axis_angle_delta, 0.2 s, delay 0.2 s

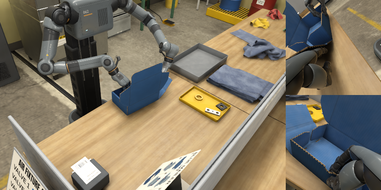R 433 -28 875, -6 24 -97, 99 11 -4, 0, tips 17 39 123, 24 54 124, 6 52 123, -13 49 120. L 471 267 834, -1 11 -99, -21 97 11, 49, tips 27 -82 94, 33 -142 97, 6 -153 101, -22 -144 97. Base. Camera 1296 -775 1804, -52 55 -65, 69 72 5

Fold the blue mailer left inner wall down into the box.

right position: -0.1 -0.1 -0.8; rotation: 0.99 -0.06 0.12 0.1; gripper: 0.0; thumb: 0.3 2.7 -1.2; index: -0.1 -1.4 -0.6; middle: 0.0 -0.7 -0.3; ring: 0.0 0.0 0.1
left position: 1.5 -3.0 3.1; rotation: -0.03 0.04 -1.00 11.0; gripper: 5.0; thumb: 0.0 0.0 0.0; index: 0.0 -0.2 -0.2; middle: 0.0 0.0 0.1; ring: 0.0 0.0 0.0
base: 0.0 0.0 0.0
